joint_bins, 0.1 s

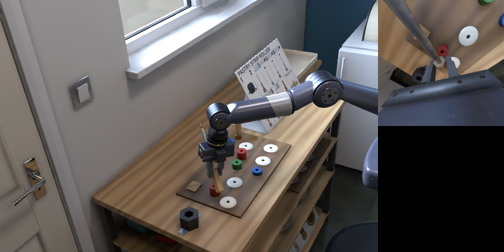R joints -43 73 18 -1 82 78, 576 476 109, 10 6 -99, -57 -81 -11, 28. Torso joints 482. Base. Camera -27 1391 984, 51 -68 -53, -83 -56 -9

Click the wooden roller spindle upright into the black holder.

124 127 129 120 124 121 1 128 128 128 128
